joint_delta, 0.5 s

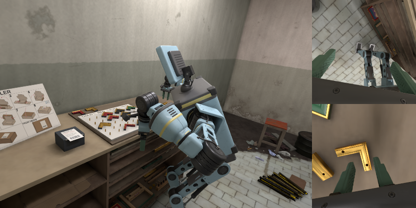R joints 118 127 -78 120 -84 98 -68, 193 -600 936, 0 0 -100, 87 -49 0, 37. L joints 132 84 -72 118 -62 105 -138, 371 382 1043, 1 -26 -97, 0 -97 26, 110. Torso joints 354. Base. Camera 367 1129 1486, -5 -94 -34, -99 1 11

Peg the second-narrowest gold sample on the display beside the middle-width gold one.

R496509425493463432479500 B500500500
